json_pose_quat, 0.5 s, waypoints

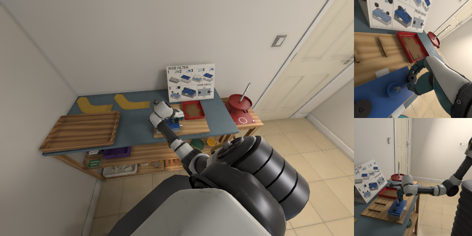R 451 -388 893, 1 1 -100, 4 -100 -1, 24, tips 14 27 124, 24 65 125, 6 67 125, -10 43 56, -22 42 51. Base. Head -41 50. Camera 51 -53 1539, 49 -42 -77, -65 -76 0
{"arm": {"position": [0.451, -0.388, 0.893], "rotation": [0.003, -1.000, -0.019, -0.003], "gripper": 0.024, "thumb": [0.014, 0.027, 0.124], "index": [0.024, 0.065, 0.125], "middle": [0.006, 0.067, 0.125], "ring": [-0.010, 0.043, 0.056], "little": [-0.022, 0.042, 0.051]}, "base": [0.000, 0.000, 0.000], "head": [-0.711, 0.868]}

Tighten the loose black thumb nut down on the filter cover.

{"arm": {"position": [0.450, -0.390, 0.892], "rotation": [-0.003, -0.947, 0.322, 0.001], "gripper": 0.009, "thumb": [0.016, 0.048, 0.117], "index": [0.023, 0.055, 0.122], "middle": [0.006, 0.056, 0.121], "little": [-0.021, 0.041, 0.051]}}
